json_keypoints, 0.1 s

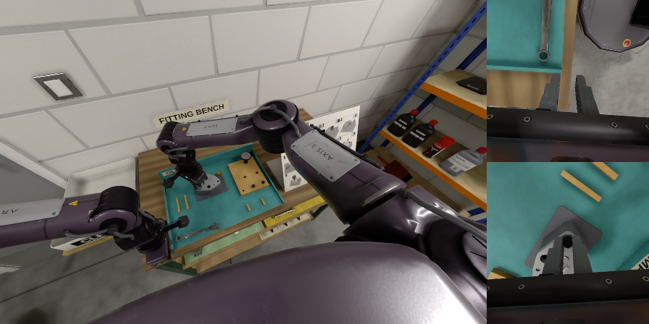R 503 69 886, 0 0 -100, 72 69 0, 11. L 292 180 897, 0 0 -100, -100 -9 0, 20. Base. Camera 128 -20 1489, 58 -18 -79, -29 -96 0
{"right": {"points": [502.7, 69.6, 1006.3, 491.5, 58.5, 886.3, 514.3, 80.2, 886.3]}, "left": {"points": [292.2, 179.9, 1017.1, 272.3, 178.1, 897.1, 312.0, 181.6, 897.1]}, "base": [0.0, 0.0, 0.000]}

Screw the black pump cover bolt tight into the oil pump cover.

{"right": {"points": [502.4, 69.6, 1005.4, 492.3, 66.9, 885.4, 511.8, 73.0, 885.4]}, "left": {"points": [292.5, 179.8, 1017.5, 272.6, 178.1, 897.5, 312.3, 181.6, 897.5]}}
